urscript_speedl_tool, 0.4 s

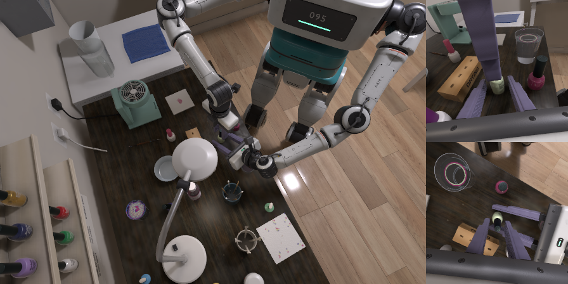R -6 911 440, 0 100 0, 68 0 -73, 34. L -7 972 441, -59 50 63, 73 0 68, 49. Base. Camera 994, -4 91 40, 100 4 0

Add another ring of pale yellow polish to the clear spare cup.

speedl(in_tool([0.000, 0.000, 0.002, 0.00, 0.00, 0.00]), a=5) # right
rq_move(236) # right
speedl(in_tool([0.001, 0.000, 0.005, 0.00, 0.00, 0.00]), a=5) # left
rq_move(208) # left
set_base([0.000, 0.000, 0.000])
